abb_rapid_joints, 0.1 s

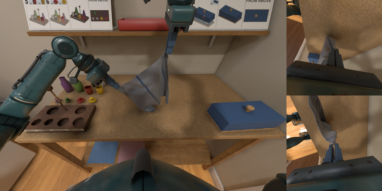R joints 125 24 -91 82 110 -101 -29, 477 -93 375, 21 0 -98, 98 -1 21, 6. L joints 63 41 -38 108 87 -93 158, 471 125 222, 18 -54 -82, 97 21 8, 2. Torso joints 300. Base. Head 0 41. Camera 113 0 476, 75 0 -66, 0 -100 0
T_ROB_R: MoveAbsJ [125.4,24.2,-91.5,82.5,110.4,-100.7,-29.4], vmax, fine, tool0;
T_ROB_R: g_MoveTo 6.4;
T_ROB_L: MoveAbsJ [62.8,40.6,-38.3,107.9,87.4,-93.1,158.3], vmax, fine, tool0;
T_ROB_L: g_MoveTo 1.9;
Set_torso [300.4];
Set_base [0.0,0.0,0.0];
Set_head [-0.1,41.3];

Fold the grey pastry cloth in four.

T_ROB_R: MoveAbsJ [125.3,25.2,-91.4,83.6,110.4,-100.6,-29.2], vmax, fine, tool0;
T_ROB_R: g_MoveTo 6.3;
T_ROB_L: MoveAbsJ [67.3,39.5,-40.0,106.7,87.3,-97.9,158.2], vmax, fine, tool0;
T_ROB_L: g_MoveTo 0.1;
Set_base [0.0,-0.2,0.0];
Set_head [0.0,41.2];
